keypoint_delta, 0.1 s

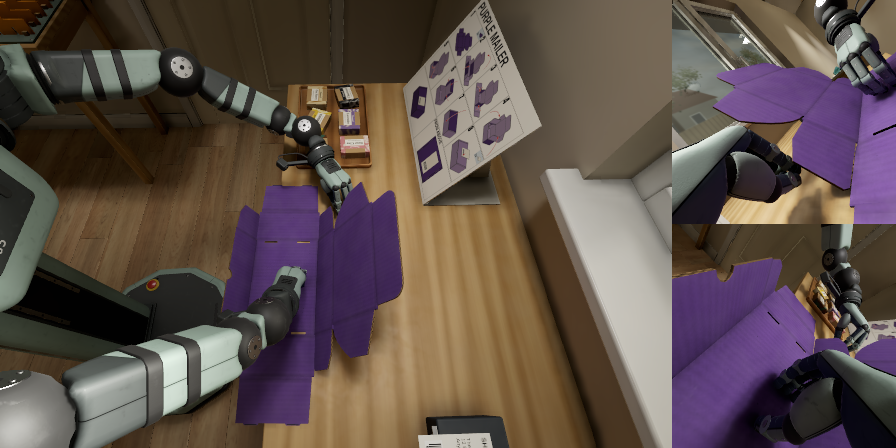R -100 681 206, 0 100 0, 17 0 99, 34, tips 12 14 105, 18 59 105, 3 63 105, -10 61 102. L 7 662 397, 22 80 -56, -51 58 63, 0, tips 12 -35 104, 18 -43 106, 3 -41 105, -10 -42 102. Base. Camera 1476, 0 88 48, 100 0 0

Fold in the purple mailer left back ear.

R498518496495498487499501504t500496500i500507501m500501501r500500500 L491506487499503504504497498t501496499i499503499m500501499r500500500 B500500500
